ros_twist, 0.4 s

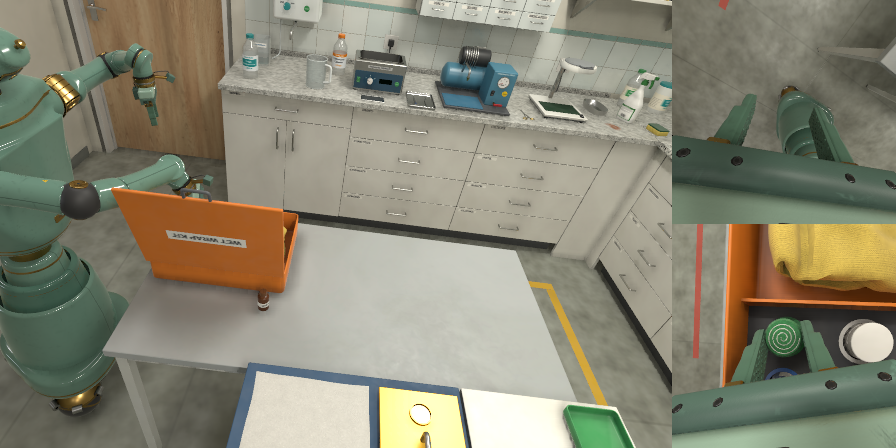R 598 86 66, 47 14 -87, 26 -96 -1, 38. L 316 389 241, 8 3 -100, 34 -94 0, 61. Base. Camera 999 -988 941, 1 79 -62, 99 7 11

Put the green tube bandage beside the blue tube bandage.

right_twist: {linear: {x: -0.002, y: 0.000, z: -0.023}, angular: {x: 0.00, y: 0.00, z: 0.00}}
right_gripper: {position: 0.028}
left_twist: {linear: {x: 0.000, y: 0.000, z: 0.000}, angular: {x: 0.00, y: 0.00, z: 0.00}}
left_gripper: {position: 0.061}
cmd_vel: {linear: {x: 0.000, y: 0.000}, angular: {z: 0.000}}
